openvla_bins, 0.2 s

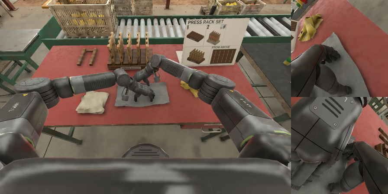R -32 -69 745, 0 52 85, -100 5 -3, 80, tips 15 -1 124, 21 94 126, 4 95 125, -13 95 122, -28 95 107. L -11 17 692, 0 53 85, -100 5 -3, 80, tips 15 1 124, 21 -94 126, 4 -94 125, -12 -95 122, -27 -94 107. Base. Head 0 57. Camera 1414, 0 -53 -85

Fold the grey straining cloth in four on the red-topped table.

128 130 130 128 128 128 211 128 128 128 128 128 128 128 128 128 128 128 128 128 128 128 128 129 130 128 128 128 212 128 128 128 128 128 128 128 128 128 128 128 128 128 128 128 128 128 128 128 128
